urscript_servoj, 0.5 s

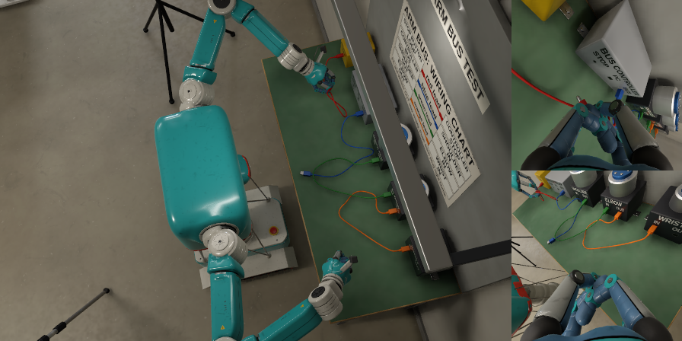R joints 107 122 -94 123 -42 54 -67, 385 -367 183, 43 61 -67, -2 -74 -68, 20, tips 0 9 111, -18 0 73, 0 41 123, 13 0 96. L joints 114 81 -114 122 65 -31 -101, 534 250 86, 64 -32 -70, 76 7 65, 8, tips 0 -8 111, -17 0 75, 0 -29 122, 13 0 97. Torso joints 333. Base. Camera 248 -586 1577, -4 37 -93, 97 -21 -12
servoj([1.8700, 2.1254, -1.6386, 2.1411, -0.7261, 0.9463, -1.1687]) # right
rq_move(216) # right
set_thumb([0.000, 0.009, 0.111]) # right
set_index([-0.018, 0.000, 0.073]) # right
set_middle([0.000, 0.041, 0.123]) # right
set_ring([0.013, 0.000, 0.096]) # right
servoj([1.9947, 1.4203, -1.9923, 2.1245, 1.1291, -0.5354, -1.7604]) # left
rq_move(239) # left
set_thumb([0.000, -0.008, 0.111]) # left
set_index([-0.017, 0.000, 0.075]) # left
set_middle([0.000, -0.029, 0.122]) # left
set_ring([0.013, 0.000, 0.097]) # left
set_torso([0.333])
set_base([0.000, 0.000, 0.0000])

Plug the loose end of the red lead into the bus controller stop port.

rq_move(247) # right
set_thumb([0.000, 0.023, 0.093]) # right
set_index([-0.017, 0.000, 0.080]) # right
set_ring([0.014, 0.000, 0.097]) # right
servoj([1.6151, 1.4720, -1.8172, 1.9681, 0.5736, 0.0017, -1.8984]) # left
rq_move(255) # left
set_thumb([0.000, -0.023, 0.093]) # left
set_index([-0.017, 0.000, 0.080]) # left
set_middle([0.000, -0.016, 0.117]) # left
set_ring([0.014, 0.000, 0.097]) # left
set_base([0.000, 0.000, 0.0001])
